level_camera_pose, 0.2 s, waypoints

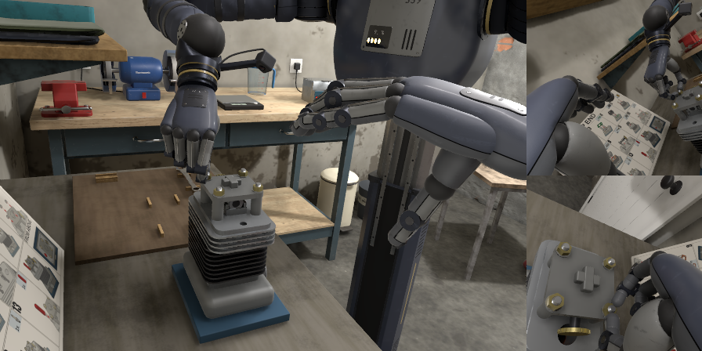R -74 231 552, 0 100 0, 4 0 -100, 2, tips 18 34 106, 18 58 108, 6 45 63, -10 43 56, -22 42 51. L 91 120 320, -51 76 40, 60 65 -47, 96, tips 15 12 123, 21 -106 124, 4 -107 125, -13 -107 121, -28 -103 103. Base. Camera 1286, 3 36 93, 100 -7 0
R481558388500600500504500400002t500500500i500500500m500500500r500500500l500500500 L523530330449576540560565453096t500500500i500500500m500500500r500500500l500500500 B500500500

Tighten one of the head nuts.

R481558388500600500505500400010t500494500i499507500m500500501r500500501 Lt500499501m500501500l500499499
